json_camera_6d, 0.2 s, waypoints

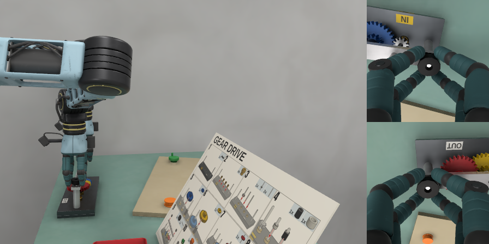R -300 161 864, -3 98 17, -20 -18 96, 7, tips 19 -11 131, 19 12 131, -19 12 131, -19 -13 131. L -347 122 1080, -4 98 18, -35 -18 92, 10, tips 19 15 131, 19 -11 131, -19 -11 131, -19 13 131. Base. Camera 424, 3 -98 -17
{"right": {"position": [-0.300, 0.161, 0.864], "rotation": [-0.979, 0.002, -0.203, -0.200, -0.177, 0.964], "gripper": 0.007, "thumb": [0.019, -0.011, 0.131], "index": [0.019, 0.012, 0.131], "middle": [-0.019, 0.012, 0.131], "ring": [-0.019, -0.013, 0.131]}, "left": {"position": [-0.347, 0.122, 1.080], "rotation": [-0.936, 0.029, -0.351, -0.350, -0.177, 0.920], "gripper": 0.010, "thumb": [0.019, 0.015, 0.131], "index": [0.019, -0.011, 0.131], "middle": [-0.019, -0.011, 0.131], "ring": [-0.019, 0.013, 0.131]}, "base": [0.000, 0.000, 0.000]}

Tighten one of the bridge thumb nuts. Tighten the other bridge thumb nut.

{"right": {"position": [-0.301, 0.161, 0.864], "rotation": [-0.984, -0.004, -0.178, -0.175, -0.176, 0.969], "gripper": 0.000, "thumb": [0.019, -0.003, 0.127], "index": [0.019, 0.000, 0.125], "middle": [-0.019, -0.001, 0.125], "ring": [-0.019, 0.000, 0.125]}, "left": {"position": [-0.346, 0.122, 1.080], "rotation": [-0.945, 0.024, -0.327, -0.326, -0.177, 0.929], "gripper": 0.001, "thumb": [0.019, 0.009, 0.130], "index": [0.019, -0.005, 0.129], "middle": [-0.019, -0.007, 0.129], "ring": [-0.019, 0.009, 0.129]}, "base": [0.000, 0.000, 0.000]}
